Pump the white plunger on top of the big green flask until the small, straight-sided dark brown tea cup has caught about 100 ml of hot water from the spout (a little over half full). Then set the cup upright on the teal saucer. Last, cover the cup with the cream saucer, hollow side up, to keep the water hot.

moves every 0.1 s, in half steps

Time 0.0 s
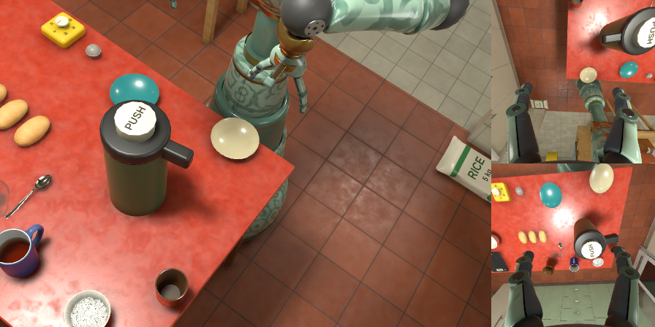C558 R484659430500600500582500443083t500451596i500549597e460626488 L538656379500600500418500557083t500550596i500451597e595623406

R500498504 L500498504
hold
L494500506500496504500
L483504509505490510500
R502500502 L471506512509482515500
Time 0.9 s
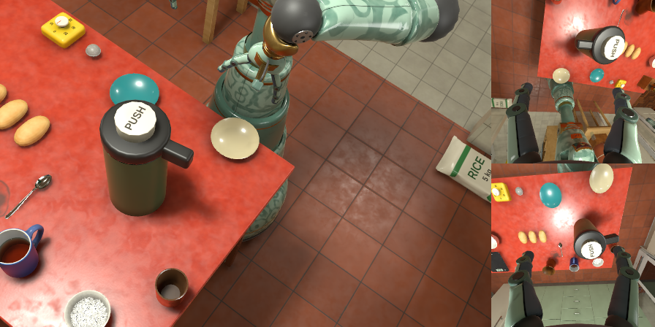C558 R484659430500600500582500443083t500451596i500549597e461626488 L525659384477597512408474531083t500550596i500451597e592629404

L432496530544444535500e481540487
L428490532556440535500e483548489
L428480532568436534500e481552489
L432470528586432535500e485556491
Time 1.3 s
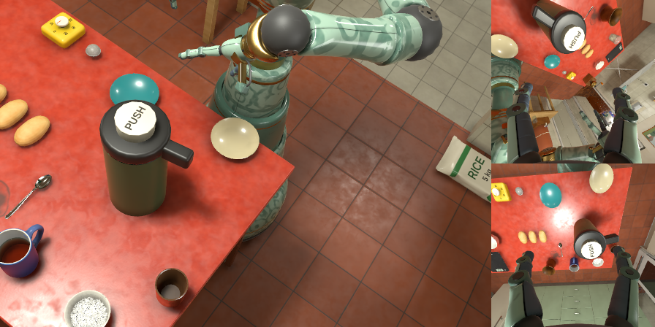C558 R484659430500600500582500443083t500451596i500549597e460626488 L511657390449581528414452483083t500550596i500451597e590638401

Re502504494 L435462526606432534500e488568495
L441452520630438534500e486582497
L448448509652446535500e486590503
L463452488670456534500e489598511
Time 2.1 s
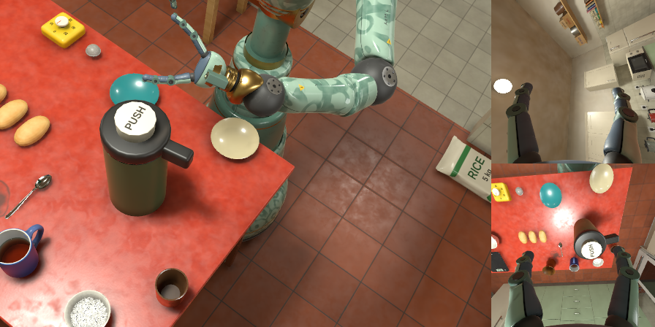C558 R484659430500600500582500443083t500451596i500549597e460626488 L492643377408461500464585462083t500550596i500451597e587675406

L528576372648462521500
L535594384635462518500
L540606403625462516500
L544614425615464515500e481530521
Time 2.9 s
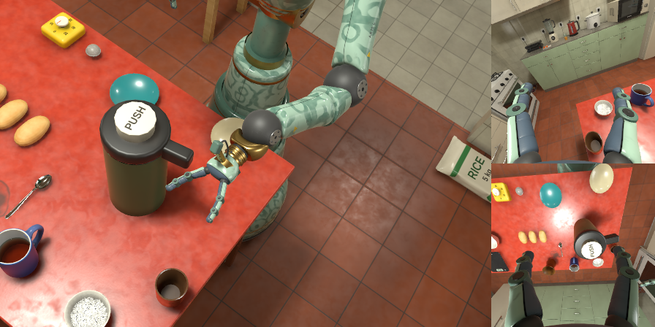C558 R484659430500600500582500443083t500450596i500549597e460626488 L508685342436521426434534567083t500550596i500451597e581691416

L525576511558482506500
L519558513546484505500
L515540511532488504500
L508522508518494501500
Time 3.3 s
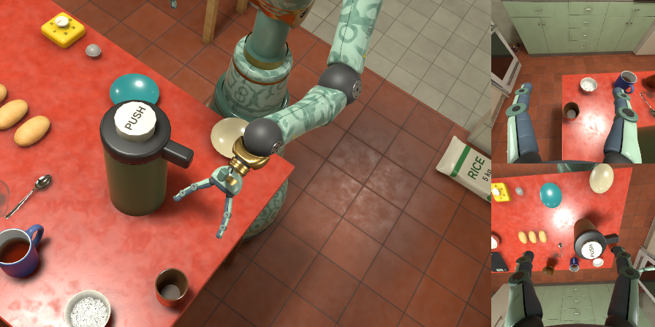C558 R484659430500600500582500443083t500451596i500549597e460626488 L513702344444548433424502565083t500550596i500451597e580694419

L504508506506498500500
hold
hold
hold
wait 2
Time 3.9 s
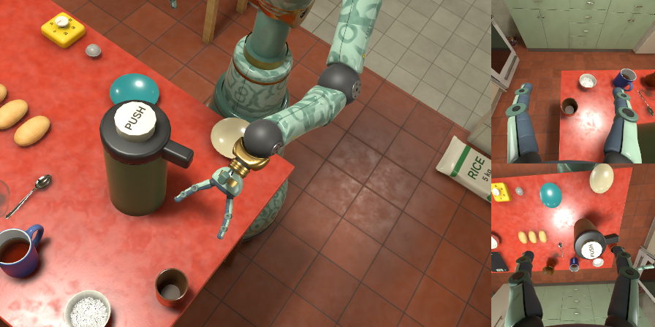C558 R484659430500600500582500443083t500450596i500549597e460626488 L513703345445550433423500564083t500550596i500451597e580694419

L502494504
hold
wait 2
R502500502 L502500502
R502508502e498520492 L502506502e488512505
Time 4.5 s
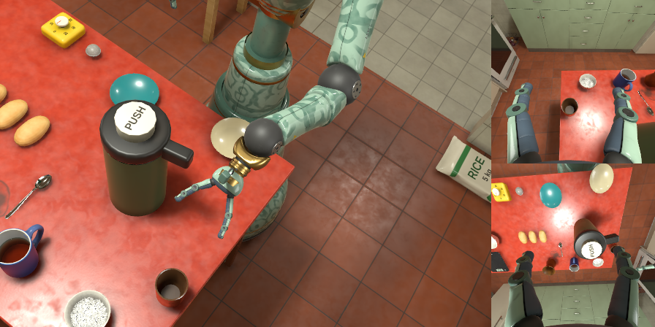C558 R484659430500600500582500443083t500450596i500549597e460626488 L513703345445550433423500564083t500550596i500451597e580694419

R502518502e495542490 L502518504e482526507
R500528504e495556490 L500528504e482538507
R500536504e495562490 L500536502e482544505
R500546502e495568490 L500544502e484548507
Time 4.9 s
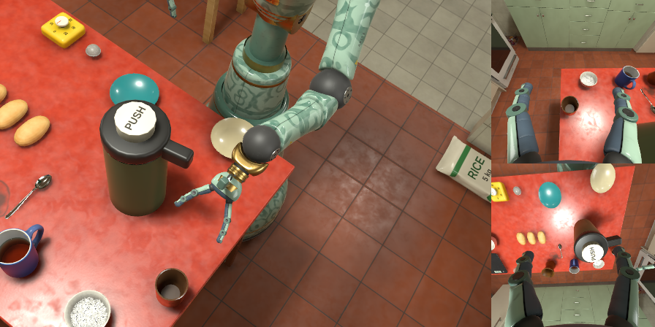C558 R484666430500600500582500443083t500450596i500549597e459637487 L513709345445550433423500564083t500550596i500451597e577702421

R502554502e495570488 L500552504e485550509
R502548502e497564490 L502548504e486546505
R500540502e498556492 L502540502e488542503
R502538502e500552492 L502538502e490540501
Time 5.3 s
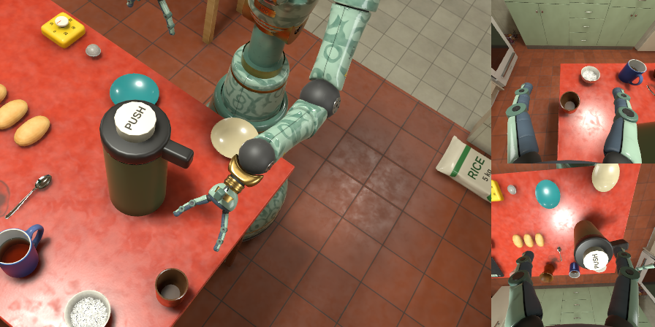C558 R484676430500600500582500443083t500450596i500549597e458650485 L513720345445550433423500564083t500550596i500451597e575713423

R502536504e500550492 L500536502e490540501
R502538504e500550492 L500538502e490542501
R502538502e500550492 L502536502e490542501
R500540502e500552492 L502538502e490542501
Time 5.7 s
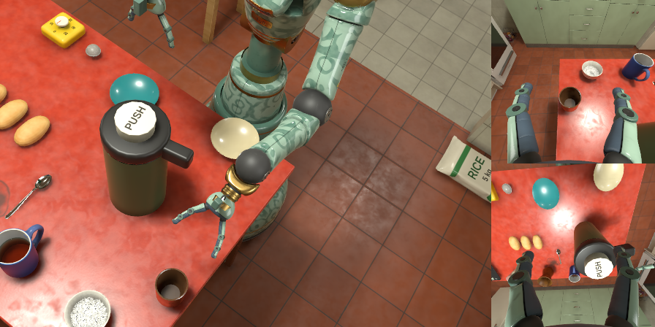C558 R484685430500600500582500443083t500450596i500549597e458661484 L513729345445550433423500564083t500550596i500451597e573723423

R500538502e500550492 L502538502e490542501
R502540502e500552492 L500540504e490542501
R502538502e500550492 L500538504e492542500
R502538502e500550492 L502536502e492542498
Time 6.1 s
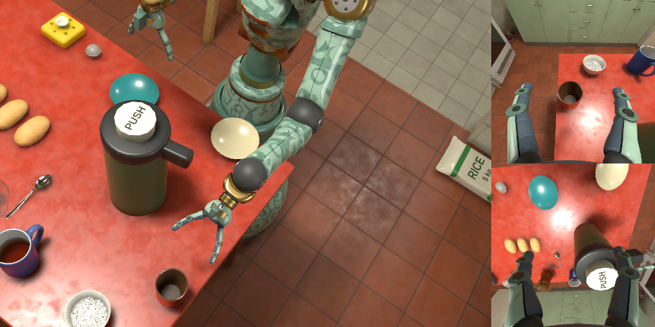C558 R484694430500600500582500443083t500450596i500549597e457672483 L513738345445550433423500564083t500550596i500451597e572732424

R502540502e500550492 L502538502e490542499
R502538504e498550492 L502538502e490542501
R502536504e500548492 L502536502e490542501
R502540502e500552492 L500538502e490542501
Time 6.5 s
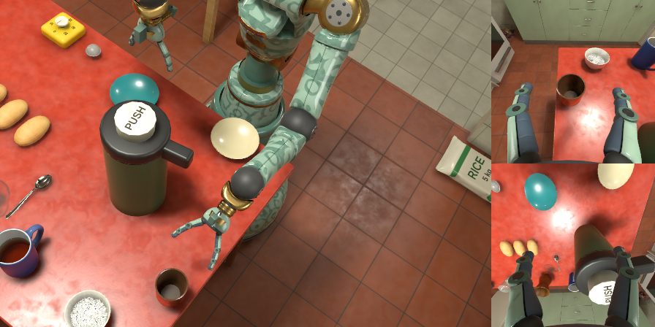C558 R484701430500600500582500443083t500450596i500549597e456683482 L513746345445550433423500564083t500550596i500451597e571742425

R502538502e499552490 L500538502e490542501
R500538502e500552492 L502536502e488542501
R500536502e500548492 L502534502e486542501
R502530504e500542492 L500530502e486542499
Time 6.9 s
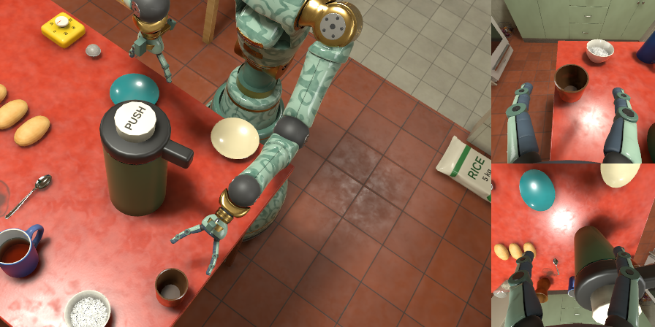C558 R484711430500600500582500443083t500450596i500549597e456694480 L513755345445550433423500564083t500550596i500451597e569752425

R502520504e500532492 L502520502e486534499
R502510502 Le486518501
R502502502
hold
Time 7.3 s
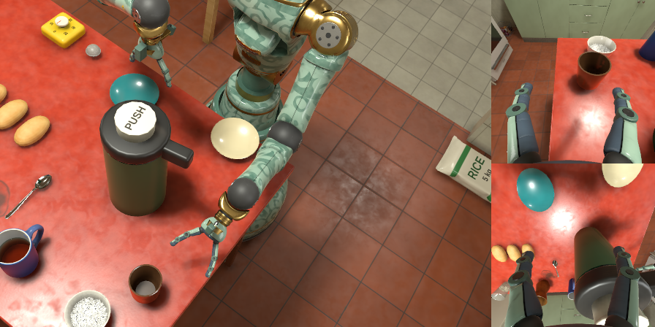C558 R484714430500600500582500443083t500450596i500549597e456698479 L513758345445550433423500564083t500550596i500451597e566757426

hold
hold
hold
R502504502 L500504502e488502503
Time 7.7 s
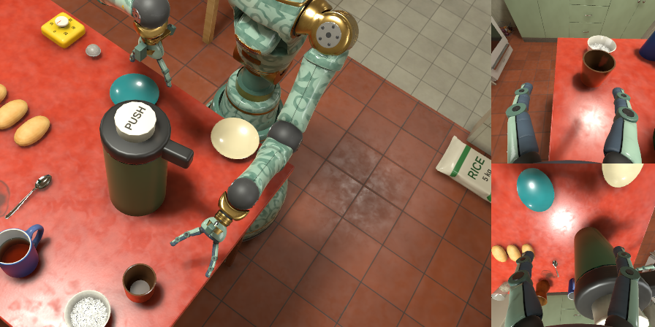C558 R484714430500600500582500443083t500450596i500549597e456698479 L513758345445550433423500564083t500550596i500451597e566757426

R502514502e500514498 L500514502e471512512
R500522502e498522498 L500522502e461520514
R500518502e498520498 L502516502e463518514
L502504502e471504510
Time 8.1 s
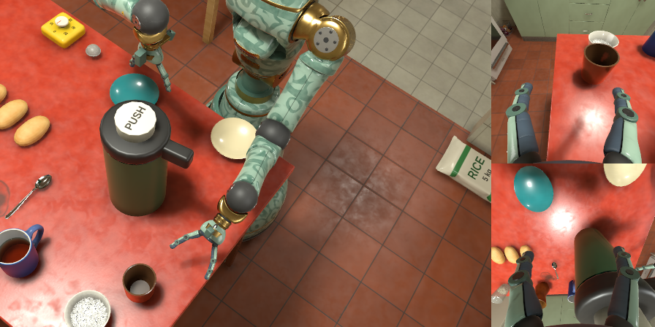C558 R484718430500600500582500443083t500450596i500549597e455702479 L513762345445550433423500564083t500550596i500451597e560761429

hold
hold
hold
hold
R502498502 L478500505496500504500
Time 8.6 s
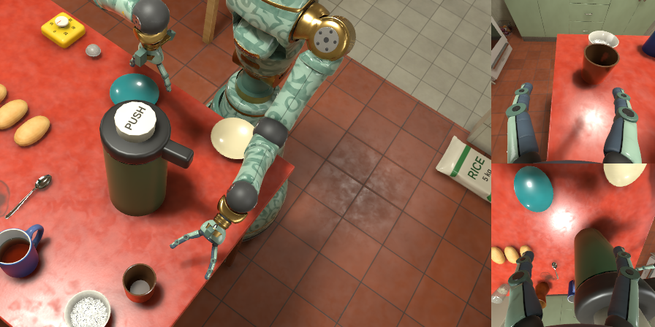C558 R484718430500600500582500443083t500450596i500549597e455702479 L513762345445550433423500564083t500550596i500451597e558760430

L452502507491500509500
L434504506487500511500
L428508500487500511500
L435516488491500509500
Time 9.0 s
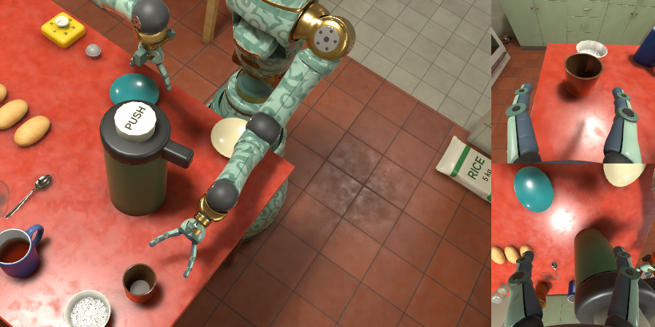C558 R484718430500600500582500443083t500450596i500549597e455701479 L500763345442541430423500564083t500550596i500451597e552758431

L448524473494500504500t500497500i500503500
L462528466t500491503i500513504
L472528468t500498500i500502500
L480524473t500491502i500515503
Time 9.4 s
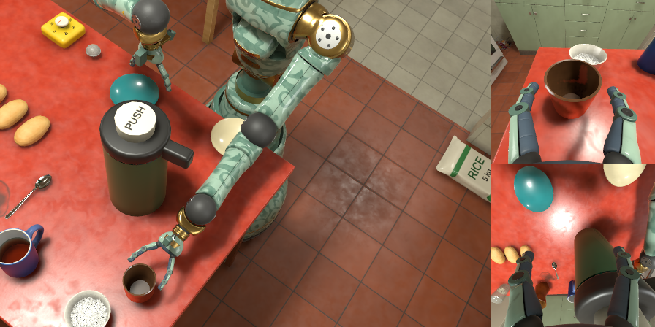C558 R484718430500600500582500443083t500450596i500549597e455701479 L490769339441538429423500564075t500544598i500458599e549750424

L487520481t500503499i500496499
L494510492t500503499i500495498
L500502500
Lt500502499
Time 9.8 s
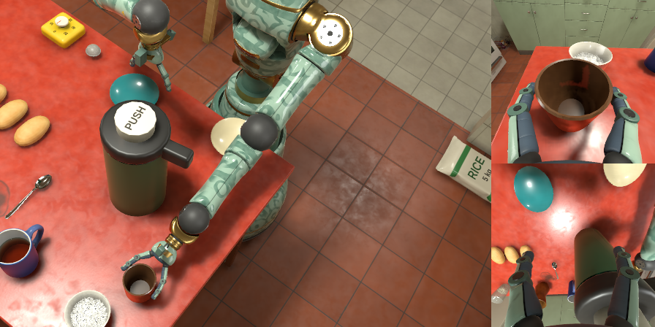C558 R484718430500600500582500443083t500450596i500549597e455701479 L488772335441538429423500564080t500546597i500455598e548743418

Lt500497499i500503499
Lt500488500i500511500
Lt500487500i500511500
Lt500490500i500511500
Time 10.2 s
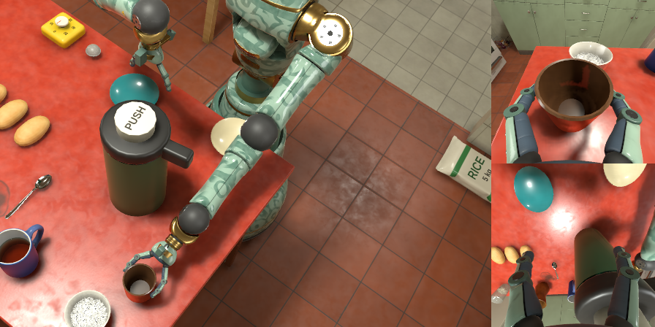C558 R484718430500600500582500443083t500450596i500549597e455701479 L488772335441538429423500564064t500537597i500462597e548743418

Lt500501500i500501500
Lt500493501i500520499
Lt500479500i500538493
Lt500468495i500547484
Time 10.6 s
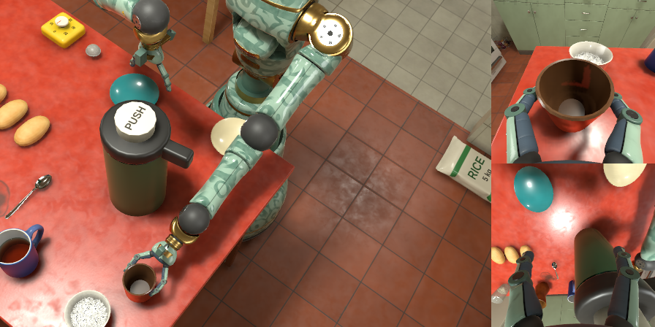C558 R484718430500600500582500443083t500450596i500549597e455701479 L488772335441538429423500564061t500538597i500467597e548743418

Lt500466494i500543485
Lt500463490i500544481
hold
Lt500465491i500545481
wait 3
L504494506
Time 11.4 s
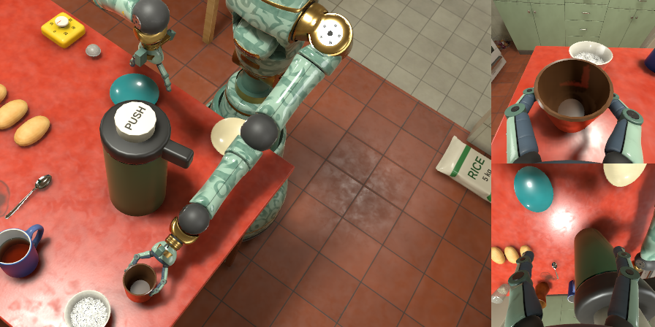C558 R484718430500600500582500443083t500450596i500549597e455701479 L488772335441538429423500564059t500536596i500466597e548743418

L506494508
hold
hold
hold
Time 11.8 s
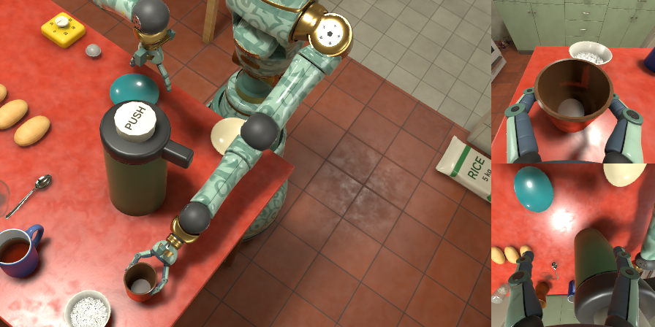C558 R484718430500600500582500443083t500450596i500549597e455701479 L488772336441538429423500564059t500536596i500466597e548744419

L506476504
L512462505500504500500
L529492512500516500500
L547534519500528500500
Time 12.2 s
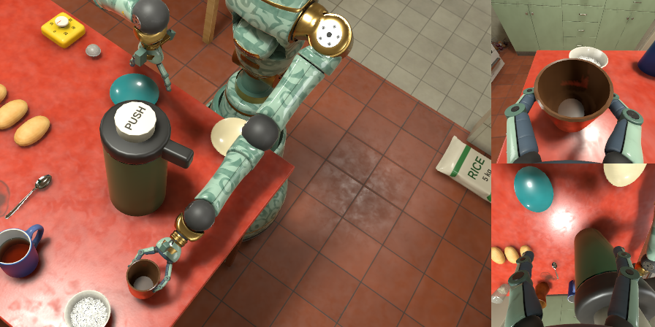C558 R484718430500600500582500443083t500450596i500549597e455701479 L491769337437538432426500568059t500536596i500466597e551748420

L556552529500534502500
L557548541500534502500
L552544565502534498500
L543522586502532498500t500468492i500547480
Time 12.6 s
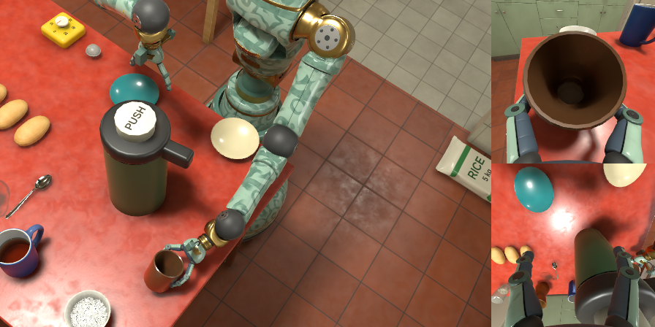C558 R484718430500600500582500443083t500450596i500549597e455701479 L502777345422537449445501584057t500533596i500465597e565759423

L530500598502528500500t500471493
L524478599502524500500
L522468597502522500500
L518462593500520500500
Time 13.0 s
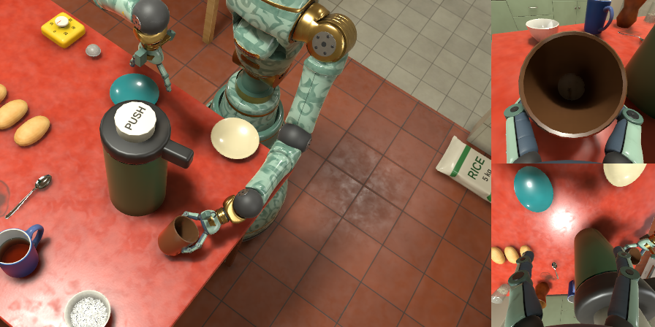C558 R484718430500600500582500443083t500450596i500549597e455702479 L507774366414537465462500592057t500533596i500465597e577769435

L515466583500516500500
L512470569500512500500
L509476552500510500500
L506484536500508500500
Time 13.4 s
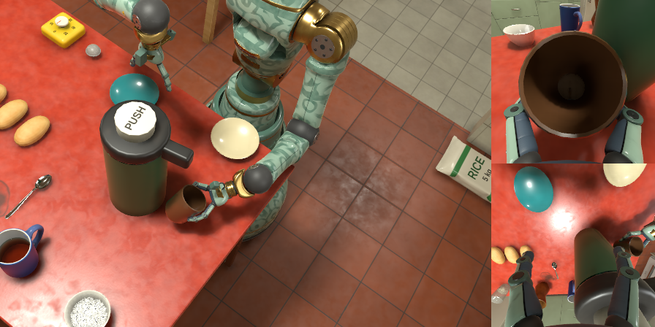C558 R484718430500600500582500443083t500450596i500549597e455701479 L510768380411538473471500596057t500533596i500465597e583772442

L505490520
L503496510
hold
hold
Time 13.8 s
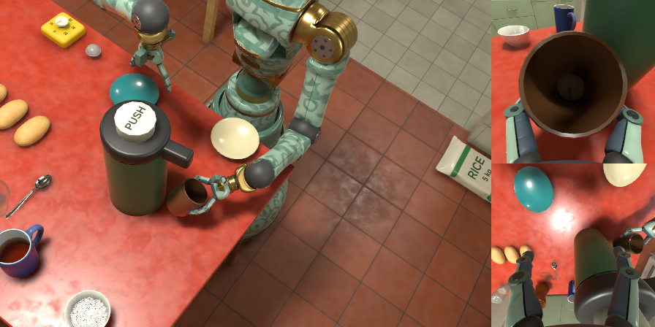C558 R484718430500600500582500443083t500450596i500549597e455701479 L510767384411538475473500596057t500533596i500465597e584772443

hold
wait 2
L500498498
L500500498
hold
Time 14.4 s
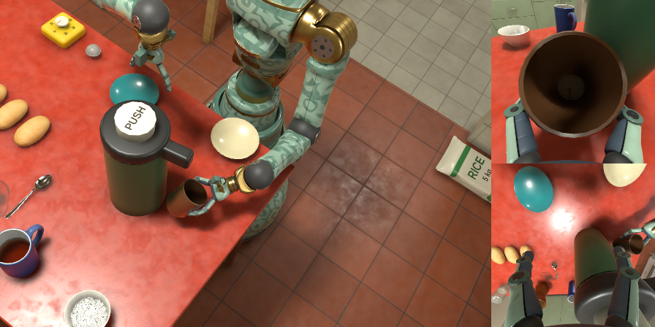C558 R484718430500600500582500443083t500450596i500549597e455701479 L510767383411538475473500596057t500533596i500465597e583772442

hold
hold
L500500502502500492500
L498502504505500484500
L496504504507502478500
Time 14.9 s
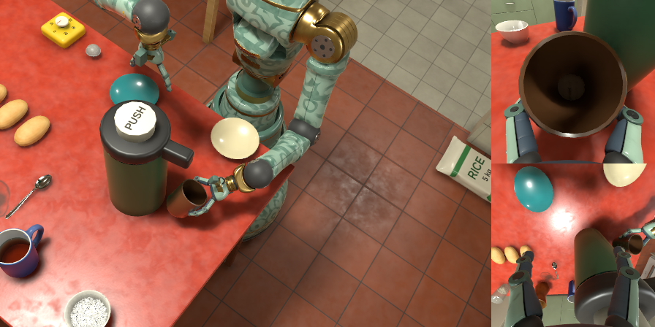C558 R484718430500600500582500443083t500450596i500549597e455701479 L510768383413543476473500596057t500533596i500465597e583772441

L496508506508502471500
L496510506508500467500
L496508506508500467500
L496508504510500467500
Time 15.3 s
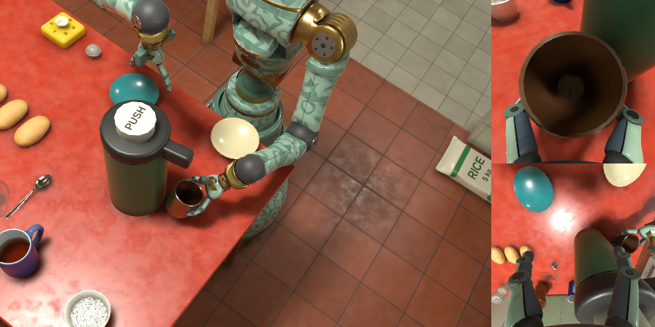C558 R484718430500600500582500443083t500450596i500549597e455701479 L509771384425563480474500597057t500533596i500465597e580769436

L496508504508500467500
L496508504508500471500
L496506506507498476500
L498504504505500482500
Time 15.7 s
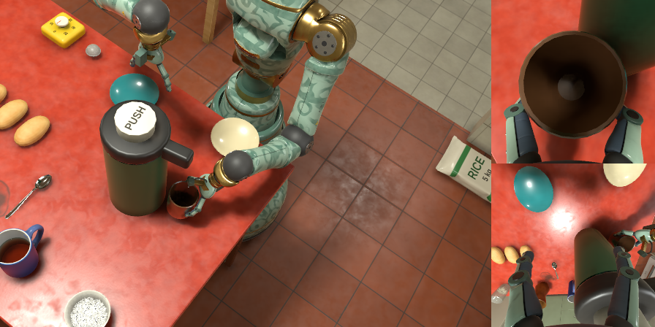C558 R484718430500600500582500443083t500450596i500549597e455701479 L508773385441579484473500596057t500533596i500465597e576766431

L498502504503500486500
hold
hold
L502498502
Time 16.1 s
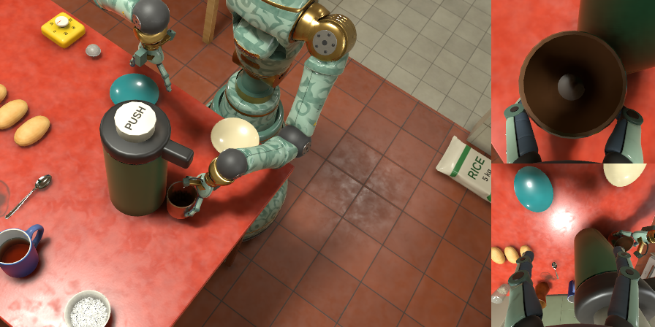C558 R484718430500600500582500443083t500450596i500549597e455701479 L508774385446583485473500596057t500533596i500465597e574765429

hold
hold
L502504502
L502508502
L500508502
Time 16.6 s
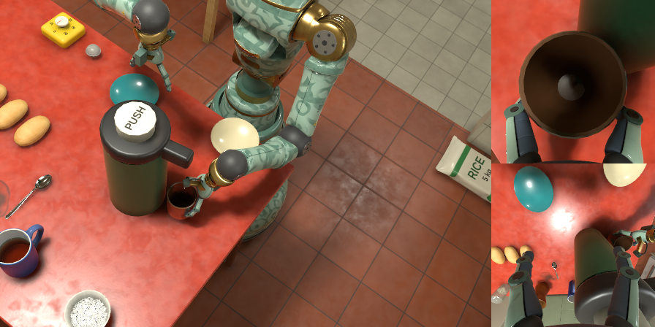C558 R484718430500600500582500443083t500450596i500549597e455701479 L508775385446583485473500596057t500533596i500465597e575766430

L500508502
hold
L502500500t500477497i500539489
Lt500492500i500515500
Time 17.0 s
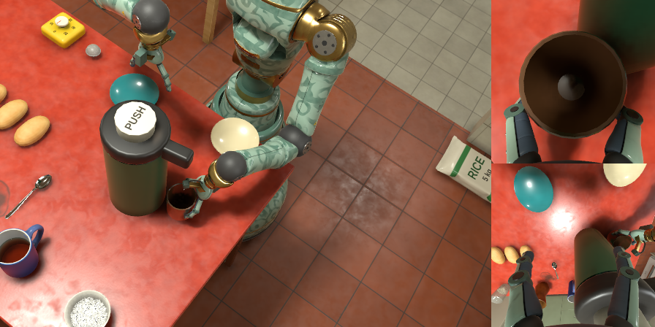C558 R484718430500600500582500443083t500450596i500549597e455701479 L508776385446583485473500596058t500533596i500465597e575766430

L502498502t500501500i500499500
Lt500503500i500497500
Lt500504500i500495500
Lt500514499i500487499
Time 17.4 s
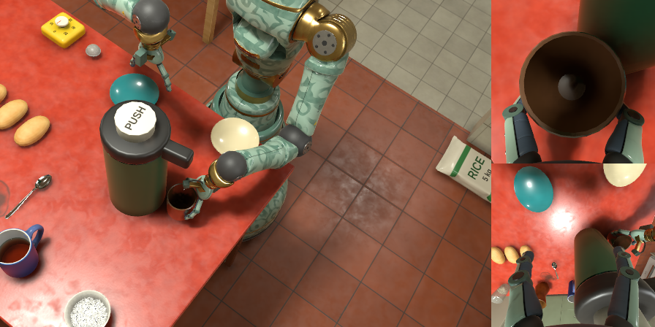C558 R484718430500600500582500443083t500450596i500549597e455701479 L508776385446583485473500596066t500538596i500460597e575766430

Lt500512500i500490500
Lt500507500i500495500
hold
hold
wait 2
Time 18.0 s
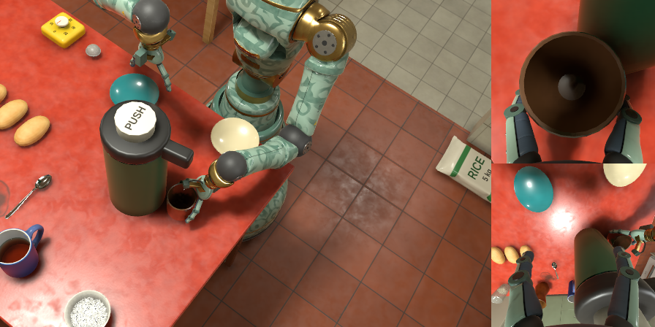C558 R484718430500600500582500443083t500450596i500549597e455701479 L508776385446583485473500596083t500547596i500453597e575766430

L514478505
L529456510
L537442514500500502500
L535432520500500506500t500495500i500506500
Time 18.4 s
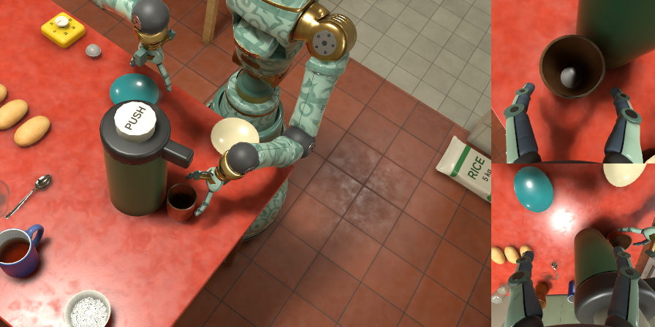C558 R484718430500600500582500443083t500450596i500549597e455701479 L514767388445582485473500596083t500547596i500453597e577766429

L518420533497498514500t500487500i500512500
L499410544495496524500i500511500
L487404551494498530500t500491500i500511500
L481402551492500533500t500495500i500511500
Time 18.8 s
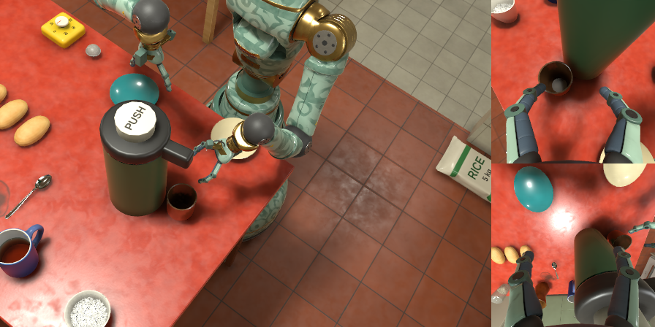C558 R484718430500600500582500443083t500450596i500549597e455701479 L513747397431570481472499596056t500534597i500467597e575766430

L477402549490506533500t500496500i500511500e475486485
L475402548490510531500t500496500i500504500e480476469
L474400540488514527500t500494500i500505500e477464455
L470400530487516521500t500492500e467452450
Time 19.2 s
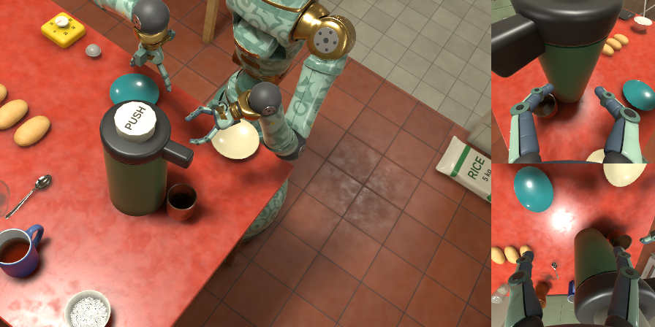C558 R484718430500600500582500443083t500450596i500549597e455702479 L508728405418554482478501598045t500529597i500474597e570761424

L461402510493514512500t500499500i500508499e460432438
L453404491498514504500t500488498i500523493e456414435
L446412467504512494500t500494499i500508498e452400441
L439426454505508486500t500499500i500494501e461394448
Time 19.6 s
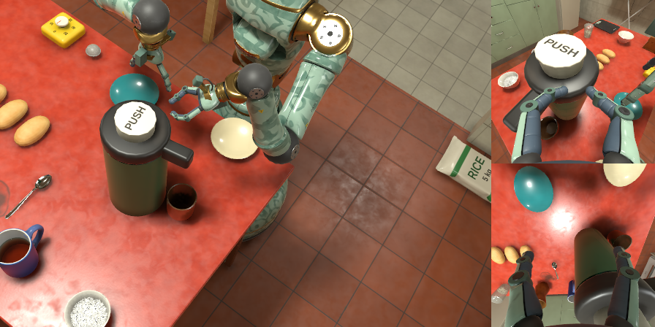C558 R484718430500600500582500443083t500450596i500549597e455702479 L496706402416553490489501599020t500519596i500489594e560743411

L433452458505504488500e464414470
L432476468504502492500
L443494483
L460506494
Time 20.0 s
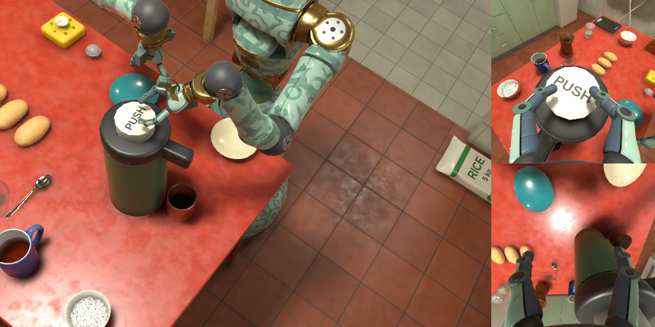C558 R484718430500600500582500443083t500450596i500549597e455701479 L482702396419558493491500600035t500523596i500478597e553729408

L480506499
L494502500
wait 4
L504498502
hold
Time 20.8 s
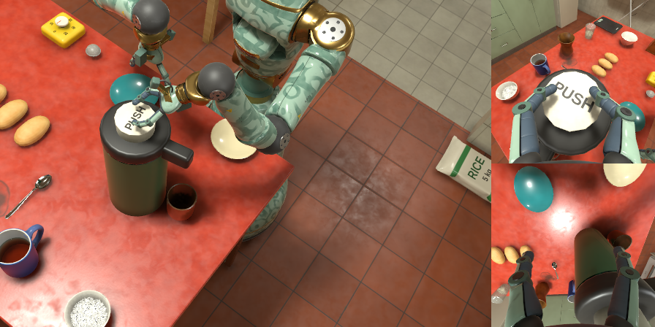C558 R484718430500600500582500443083t500450596i500549597e455701479 L480703396418557492491500600035t500523596i500477597e551729408

hold
hold
L502510502
L500524502
L500530502
